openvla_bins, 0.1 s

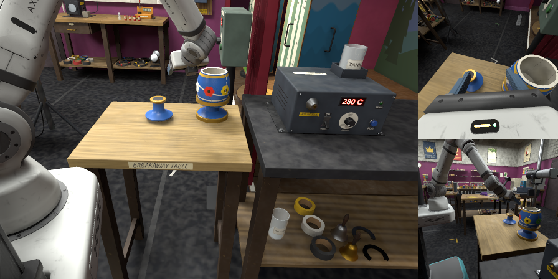R -91 -240 894, -30 7 95, 93 -20 31, 82. Camera 465, 4 -85 -52

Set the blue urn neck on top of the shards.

114 140 138 122 126 126 190
